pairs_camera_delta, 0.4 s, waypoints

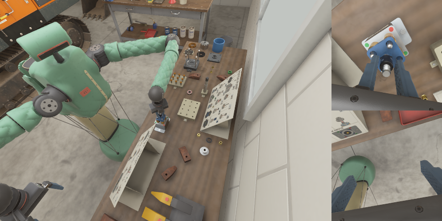R -447 353 562, 8 55 83, -42 77 -47, 110. L -36 24 996, 8 55 83, 92 -36 15, 28. Base. Camera 984, -8 -55 -83

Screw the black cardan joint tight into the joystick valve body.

R: position x=+0 y=+0 z=+0 rotation rx=+0.0 ry=-0.1 rz=+0.0 | L: position x=+0 y=-1 z=+1 rotation rx=-4.1 ry=-27.4 rz=-41.5 | base forward=+0 left=+0 turn_left=+0.0
